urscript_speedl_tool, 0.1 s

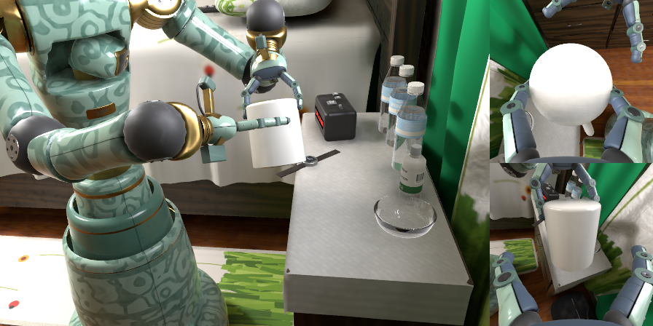R -11 253 542, 58 36 72, 81 -36 -47, 83, tips 0 -63 88, 0 63 88. L 23 249 601, -1 62 -79, -97 19 16, 70, tips 0 40 96, 0 -41 97. Camera 526, -4 49 87, 100 7 0

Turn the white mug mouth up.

speedl(in_tool([0.000, 0.000, 0.000, 0.00, 0.00, 0.00]), a=5) # right
rq_move(0) # right
set_thumb([0.000, 0.000, 0.000]) # right
set_index([0.000, 0.000, 0.000]) # right
speedl(in_tool([0.000, 0.000, 0.000, 0.00, 0.00, 0.00]), a=5) # left
rq_move(86) # left
set_thumb([0.000, 0.000, 0.000]) # left
set_index([0.000, 0.000, 0.000]) # left
